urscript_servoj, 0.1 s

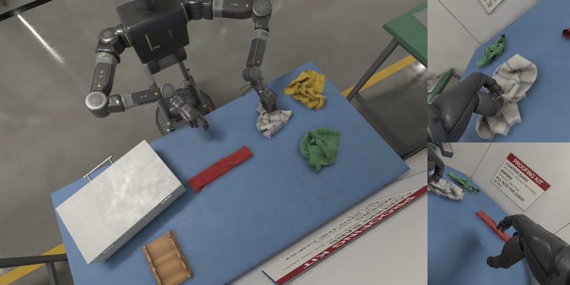R joints 87 34 -100 117 17 -62 86, 519 -22 952, 40 15 -91, 85 32 42, 70, tips 15 5 124, 24 89 125, 6 90 125, -10 40 66, -22 39 60. L joints 97 54 -115 97 40 -58 90, 577 338 882, 13 5 -99, -91 -38 -14, 0, tips 16 -44 121, 23 -59 124, 6 -59 123, -10 -41 57, -22 -41 52. Torso joints 289. Base. Camera 1054 -152 2019, -36 12 -92, 46 88 -6
servoj([1.5217, 0.6000, -1.7441, 2.0342, 0.2941, -1.0793, 1.4980]) # right
rq_move(70) # right
set_thumb([0.015, 0.005, 0.124]) # right
set_index([0.024, 0.089, 0.125]) # right
set_middle([0.006, 0.090, 0.125]) # right
set_ring([-0.010, 0.040, 0.066]) # right
set_little([-0.022, 0.039, 0.060]) # right
servoj([1.6852, 0.9417, -2.0102, 1.6993, 0.6940, -1.0052, 1.5643]) # left
rq_move(255) # left
set_thumb([0.016, -0.044, 0.121]) # left
set_index([0.023, -0.059, 0.124]) # left
set_middle([0.006, -0.059, 0.123]) # left
set_ring([-0.010, -0.041, 0.057]) # left
set_little([-0.022, -0.041, 0.052]) # left
set_torso([0.289])
set_base([0.000, 0.000, 0.0000])

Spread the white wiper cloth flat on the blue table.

set_thumb([0.015, 0.004, 0.124]) # right
set_little([-0.021, 0.039, 0.060]) # right
set_thumb([0.018, -0.062, 0.113]) # left
set_index([0.021, -0.047, 0.120]) # left
set_middle([0.006, -0.048, 0.120]) # left
set_ring([-0.011, -0.042, 0.056]) # left
set_little([-0.022, -0.042, 0.051]) # left
